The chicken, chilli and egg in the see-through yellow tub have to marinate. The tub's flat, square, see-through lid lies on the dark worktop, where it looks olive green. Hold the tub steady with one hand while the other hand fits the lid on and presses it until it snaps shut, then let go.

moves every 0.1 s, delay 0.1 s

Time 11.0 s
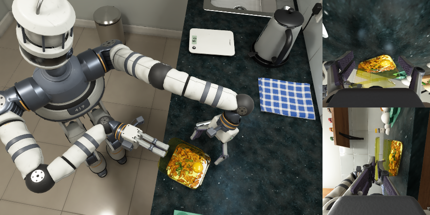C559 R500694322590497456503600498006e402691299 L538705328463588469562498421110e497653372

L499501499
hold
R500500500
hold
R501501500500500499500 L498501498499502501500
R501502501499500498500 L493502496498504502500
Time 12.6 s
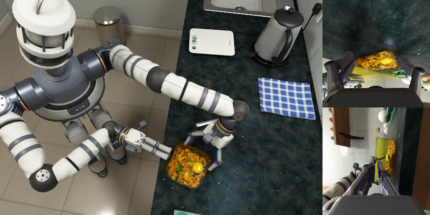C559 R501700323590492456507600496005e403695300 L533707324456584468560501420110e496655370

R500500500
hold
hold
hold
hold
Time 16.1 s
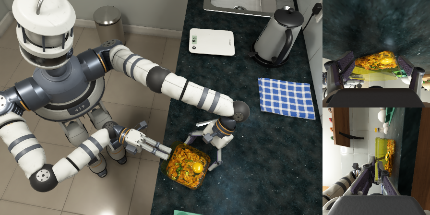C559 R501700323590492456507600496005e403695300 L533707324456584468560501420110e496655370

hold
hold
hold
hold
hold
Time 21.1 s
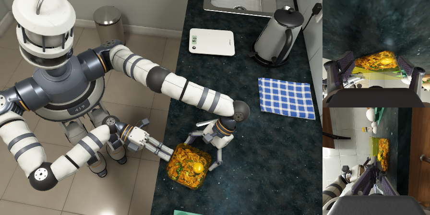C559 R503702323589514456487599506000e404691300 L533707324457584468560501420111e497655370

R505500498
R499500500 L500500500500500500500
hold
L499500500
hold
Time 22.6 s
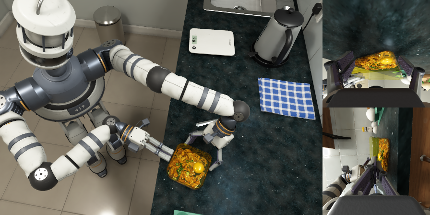C559 R503702323589514456487599506000e404691300 L533707324457584467561500421110e497655370

hold
hold
hold
hold
hold
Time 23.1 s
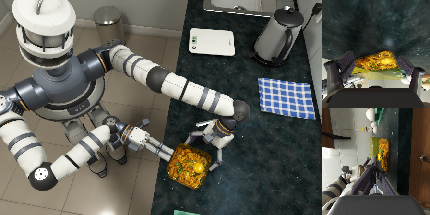C559 R503702323589514456487599506000e404691300 L533707324457584467561500421110e497655370

hold
hold
hold
hold
hold
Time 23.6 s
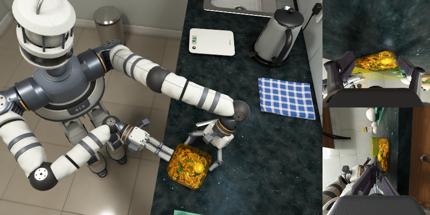C559 R503702323589514456487599506000e404691300 L533707324457584467561500421110e497655370

hold
hold
hold
hold
hold
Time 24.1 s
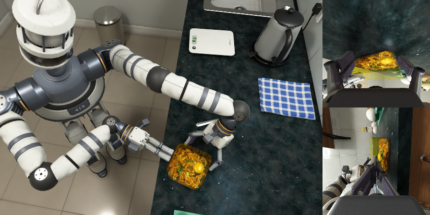C559 R503702323589514456487599506000e404691300 L533707324457584467561500421110e497655370

hold
hold
hold
hold
hold
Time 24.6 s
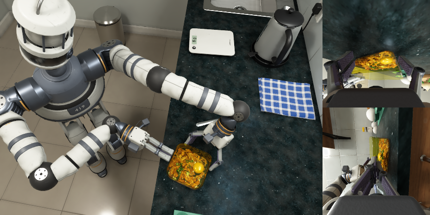C559 R503702323589514456487599506000e404691300 L533707324457584467561500421110e497655370

hold
hold
hold
hold
hold
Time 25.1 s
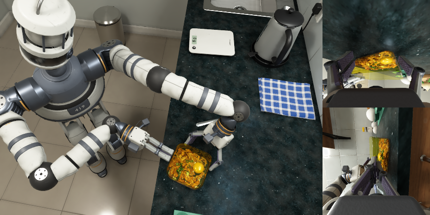C559 R503702323589514456487599506000e404691300 L533707324457584467561500421110e497655370

hold
hold
hold
hold
hold
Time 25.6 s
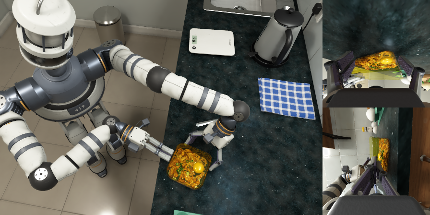C559 R503702323589514456487599506000e404691300 L533707324457584467561500421110e497655370

hold
hold
hold
hold
hold
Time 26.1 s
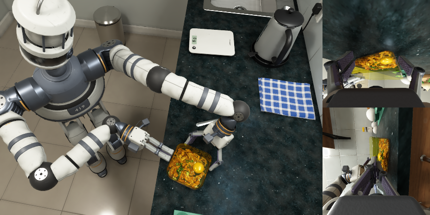C559 R503702323589514456487599506000e404691300 L533707324457584467561500421110e497655370

hold
hold
hold
hold
hold
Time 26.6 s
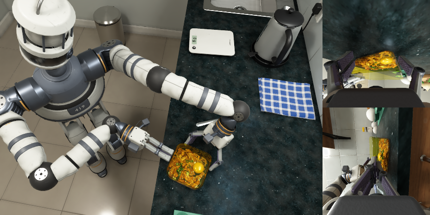C559 R503702323589514456487599506000e404691300 L533707324457584467561500421110e497655370

hold
hold
hold
hold
hold
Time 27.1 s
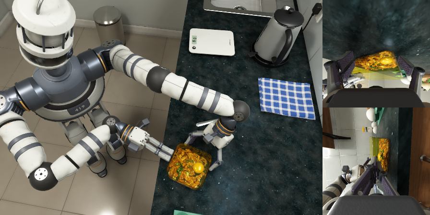C559 R503702323589514456487599506000e404691300 L533707324457584467561500421110e497655370

hold
hold
hold
hold
hold
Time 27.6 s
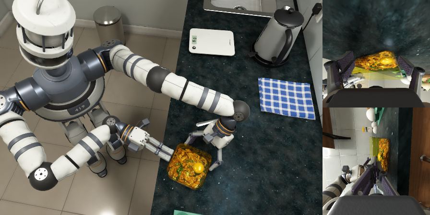C559 R503702323589514456487599506000e404691300 L533707324457584467561500421110e497655370

hold
hold
hold
hold
hold
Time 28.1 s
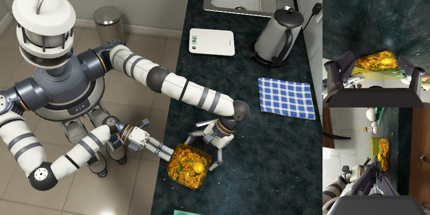C559 R503702323589514456487599506000e404691300 L533707324457584467561500421110e497655370

hold
hold
hold
hold
hold
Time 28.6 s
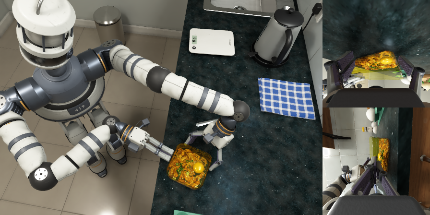C559 R503702323589514456487599506000e404691300 L533707324457584467561500421110e497655370

hold
hold
hold
hold
hold
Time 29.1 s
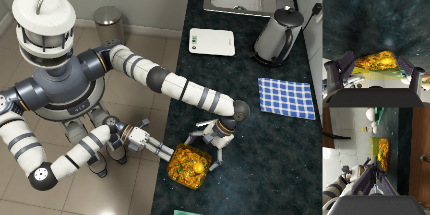C559 R503702323589514456487599506000e404691300 L533707324457584467561500421110e497655370

hold
hold
hold
hold
hold
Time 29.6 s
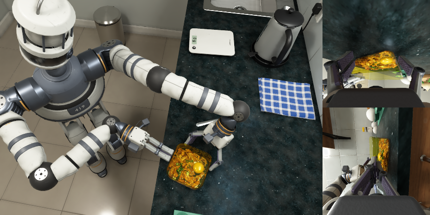C559 R503702323589514456487599506000e404691300 L533707324457584467561500421110e497655370

hold
hold
hold
hold
hold
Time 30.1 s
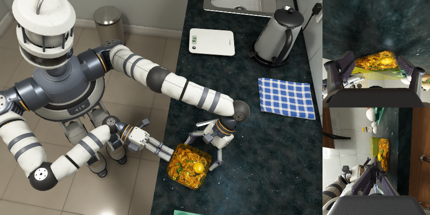C559 R503702323589514456487599506000e404691300 L533707324457584467561500421110e497655370

hold
hold
hold
hold
hold
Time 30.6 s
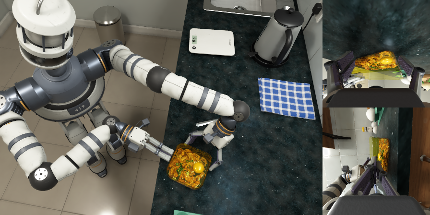C559 R503702323589514456487599506000e404691300 L533707324457584467561500421110e497655370

hold
hold
hold
hold
hold
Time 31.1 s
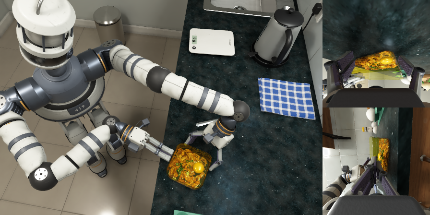C559 R503702323589514456487599506000e404691300 L533707324457584467561500421110e497655370

hold
hold
hold
hold
hold
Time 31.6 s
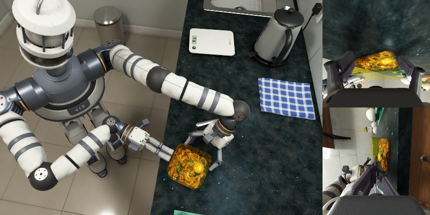C559 R503702323589514456487599506000e404691300 L533707324457584467561500421110e497655370

hold
hold
hold
hold
hold
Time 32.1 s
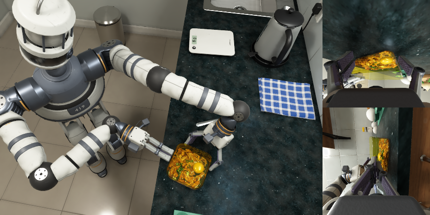C559 R503702323589514456487599506000e404691300 L533707324457584467561500421110e497655370

hold
hold
hold
hold
hold
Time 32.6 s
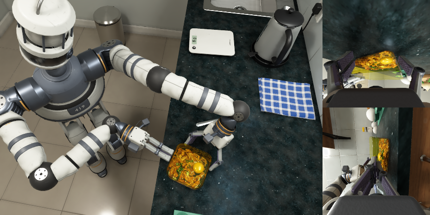C559 R503702323589514456487599506000e404691300 L533707324457584467561500421110e497655370

hold
hold
hold
hold
hold
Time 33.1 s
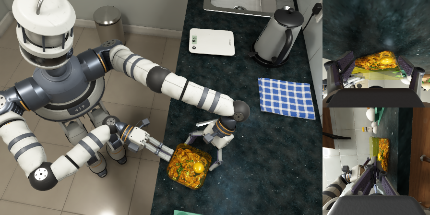C559 R503702323589514456487599506000e404691300 L533707324457584467561500421110e497655370

hold
hold
hold
hold
hold
